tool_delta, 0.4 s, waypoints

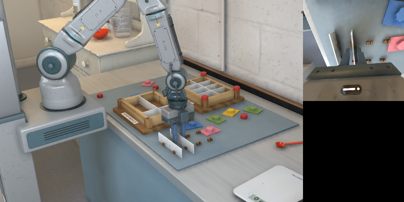R 61 708 1313, 0 100 0, 86 0 51, 21. Base. Camera 742, -2 39 92, 100 5 0

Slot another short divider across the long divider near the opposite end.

R500500501500500500479 B500500500
